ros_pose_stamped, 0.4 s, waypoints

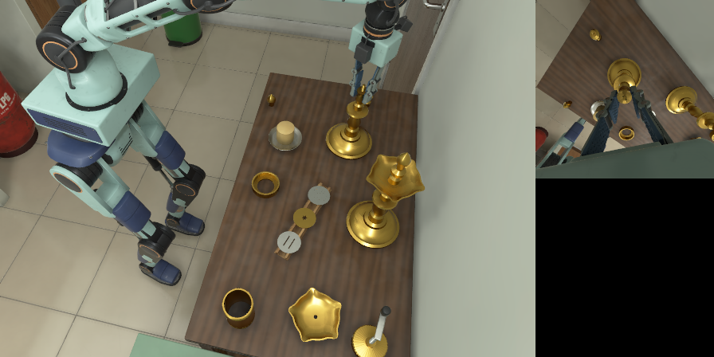R 649 238 209, 1 0 -100, 91 -42 0, 26. Base. Camera 676 -526 932, -19 51 -84, 94 34 -1
pose: {position: {x: 0.6486, y: 0.2378, z: 0.2085}, orientation: {x: -0.842, y: -0.540, z: -0.004, w: 0.000}}
gripper: {position: 0.0260}
base: {forward: 0.0000, left: 0.0000, turn_left: 0.000}

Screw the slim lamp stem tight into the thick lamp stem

pose: {position: {x: 0.6507, y: 0.2402, z: 0.2071}, orientation: {x: -0.988, y: -0.152, z: -0.005, w: 0.003}}
gripper: {position: 0.0191}
base: {forward: 0.0001, left: 0.0002, turn_left: 0.000}
